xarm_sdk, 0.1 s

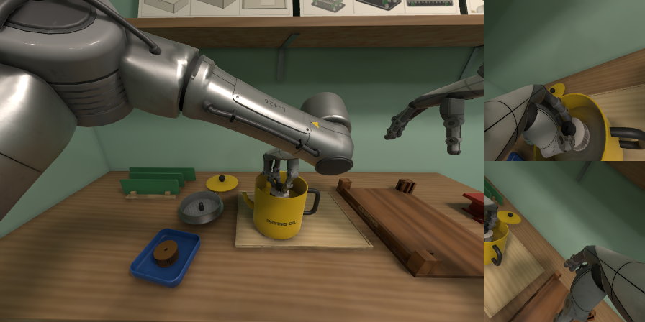R 410 -537 292, 0 0 -100, 100 0 0, 104, tips 9 -10 133, 25 112 135, 7 113 135, -11 113 131. L 509 -231 153, 0 0 -100, -97 -25 0, 24, tips 15 -27 134, 26 -67 136, 6 -68 135, -11 -43 71. Base. Head -14 24. Camera 144 -27 411, 89 -22 -41, -24 -97 0
right.set_servo_cartesian([409.8, -537.4, 291.6, -179.8, -0.1, 90.0])
right.set_gripper_position(850)
right.move_thumb(8.8, -10.0, 133.1)
right.move_index(24.9, 112.3, 134.9)
right.move_middle(6.5, 112.7, 135.3)
right.move_ring(-11.4, 113.1, 131.3)
left.set_servo_cartesian([509.2, -231.0, 153.2, -180.0, -0.1, -75.4])
left.set_gripper_position(193)
left.move_thumb(14.8, -27.5, 134.1)
left.move_index(26.0, -66.7, 135.7)
left.move_middle(6.4, -67.8, 135.4)
left.move_ring(-10.6, -43.0, 70.9)
base.move(0.0, 0.0, 0.0)
head.move(-14.0, 24.0)

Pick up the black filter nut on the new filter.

right.set_servo_cartesian([408.9, -537.4, 292.0, -179.8, -0.1, 90.0])
left.set_servo_cartesian([508.2, -231.0, 153.8, -179.7, 0.1, -75.4])
left.set_gripper_position(53)
left.move_thumb(15.8, -40.5, 131.1)
left.move_index(25.0, -62.7, 133.7)
left.move_middle(6.4, -64.8, 133.4)
left.move_ring(-10.6, -43.0, 67.9)
base.move(0.0, 0.1, 0.0)
head.move(-14.1, 24.1)
